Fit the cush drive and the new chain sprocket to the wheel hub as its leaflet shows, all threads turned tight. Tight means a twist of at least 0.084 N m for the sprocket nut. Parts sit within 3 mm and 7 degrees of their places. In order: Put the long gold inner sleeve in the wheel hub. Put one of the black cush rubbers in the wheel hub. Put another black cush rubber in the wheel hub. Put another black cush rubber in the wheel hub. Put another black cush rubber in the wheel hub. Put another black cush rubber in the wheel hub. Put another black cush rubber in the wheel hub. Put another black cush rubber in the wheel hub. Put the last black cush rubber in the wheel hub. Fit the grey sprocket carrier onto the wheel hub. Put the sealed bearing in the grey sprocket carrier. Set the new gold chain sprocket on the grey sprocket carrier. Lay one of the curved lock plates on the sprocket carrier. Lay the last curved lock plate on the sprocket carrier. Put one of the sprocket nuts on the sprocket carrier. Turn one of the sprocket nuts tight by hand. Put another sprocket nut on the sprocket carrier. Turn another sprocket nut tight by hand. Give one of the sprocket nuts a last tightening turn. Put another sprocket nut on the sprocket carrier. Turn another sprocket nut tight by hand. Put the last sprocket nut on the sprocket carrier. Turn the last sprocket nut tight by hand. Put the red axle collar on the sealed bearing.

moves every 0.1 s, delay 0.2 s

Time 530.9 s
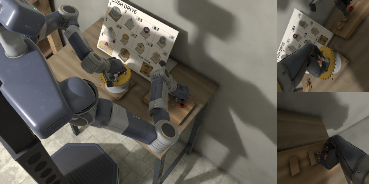C557 R541806439494600500600506508007t517531606i518563608m507544574r490540566l478540559e514741359 L468784457488598518416500446007t518469606i518438608m506457574r490460566l479461560e414734502

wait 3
R498499501 L498500501
R498498501
hold
hold
R499501500500496500500 L498506498500501500500
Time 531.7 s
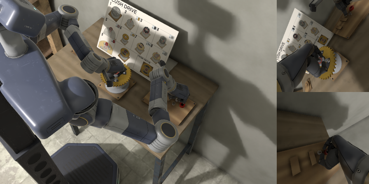C557 R541806439494600500600506508007t517531606i518563608m507544574r490540566l478540559e514741359 L467784457488598518416500446007t518469606i518438608m506457574r490460566l479461560e413734503

R499502501500492499500 L497512497500502499500
R498502500500490499500 L498514498500502499500
R498502500500490499500 L498512500
R499502501501491499500 L499507500
R499502501501492499500
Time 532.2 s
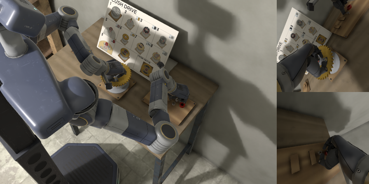C557 R541807440495600499598505517007t517531606i518563608m507544574r490540566l478540559e513741357 L467788456489598518415500448007t518469606i518438608m506457574r490460566l479461560e412736502

R498502500500494499500
Re502497500
R499499500
hold
Lt500496500i501504500
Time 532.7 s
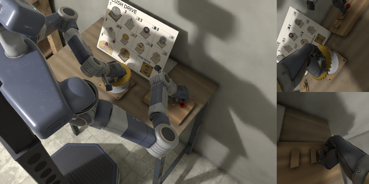C557 R541808440497600499595503530007t517531606i518563608m507544574r490540566l478540559e513740355 L467790456489598518415500448007t518469606i518438608m506457574r490460566l479461560e412737502

R499501500 Lt500495500i501505500
R499502500500501501500 Li501505500
R498503500 Lt500499500i500499500
R498502500500500500500 Lt501495496i501507496m500500499r500500499l500500499
R499502500 Lt502488492i503514491m500500497r500500497l500500497
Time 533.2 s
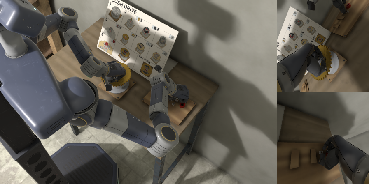C557 R541809440496600499596504529007t517531606i518563608m507544574r490540566l478540559e513740355 L467790456489598518415500448002t517465607i519440608m506457574r490460566l479461560e412737502

R499502499 L499500500500501500500t502483489i504519488l501500497
R499502499 L498500500500507500500m500500497r500500497
R499502500 L498499500500514500500t502482489i504519488m500500497r500500497l501499498e491489510
R498502500 L498500500500516500500m500500497l501500498
R498502500 L499500500500517500500m500500497r500500497l500500498
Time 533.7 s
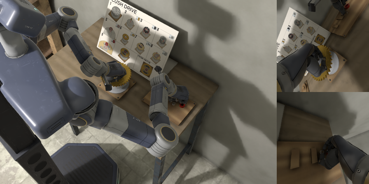C557 R541810440496600499596504529007t517531606i518563608m507544574r490540566l478540559e513741355 L467790457490598518412500452001t518465606i518441608m507457571r490460563l479461557e411736503

R499501500 L499500499500517500500m500500497r500500497l500500498
L499500499499517500500e486486512
L499500499499517500500i504519487m500500497r500499497l500499498
L499500499500517499500
L499500499500517499500
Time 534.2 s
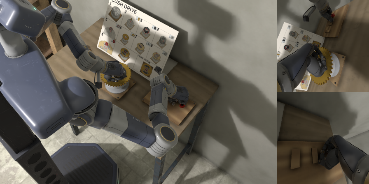C557 R541812440496600499596504529007t517531606i518563608m507544574r490540566l478540559e513742355 L468790457496598521402500481001t519465606i518441608m507457566r490460559l479460553e405730509

L499500500500517500500m500499499r499499499l500499499
L499500500500517500500e489482508
L499500499500517500500
L499500499500517500500m500499499r500498499
L499500499499517500500
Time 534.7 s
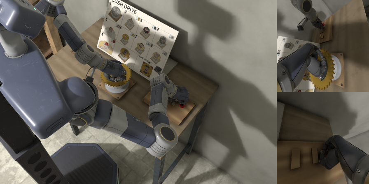C557 R541811440496600499596504529007t517531606i518563608m507544574r490540566l478540559e513742355 L468790457503598521401500513001t519465606i518441608m507456563r490458557l478458552e398722514

L499500499499518500500
L499500499500518500500
L499501499500517500500e505472500
L499501499500516500500
L499500499500510500500
